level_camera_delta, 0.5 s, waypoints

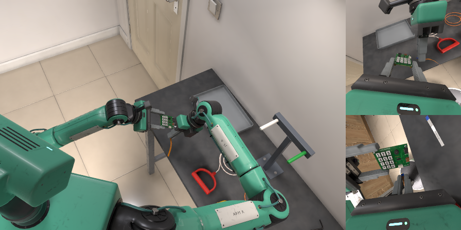R 46 1033 568, -60 80 -6, 77 60 22, 7. L 2 998 615, 74 63 23, 4 31 -95, 49. Camera 1159, 4 84 54, 100 -5 0

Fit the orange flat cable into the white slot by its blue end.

R500498507500500500493 L500500500500500500490
